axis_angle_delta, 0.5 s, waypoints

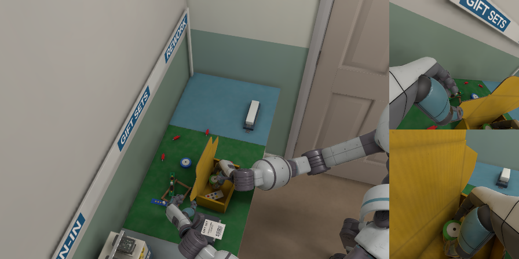R 782 94 44, 42 19 -89, 40 -92 -1, 35, tips 22 20 153, 21 95 155, 9 56 79. L 811 322 190, 5 -83 -56, -100 -5 -2, 34, tips 22 -31 153, 30 -85 155, 6 -85 154. Camera 378 973 1686, 30 -53 -79, -90 -43 -5

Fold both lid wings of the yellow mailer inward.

right position: 0.0 0.0 0.6; gripper: 3.9; thumb: 0.0 -0.2 0.0; index: 0.0 0.3 0.0; middle: 0.0 -0.1 0.9
left position: 0.0 0.0 0.0; gripper: 3.4; thumb: 0.0 0.0 0.0; index: 0.0 0.0 0.0; middle: 0.0 0.1 0.0
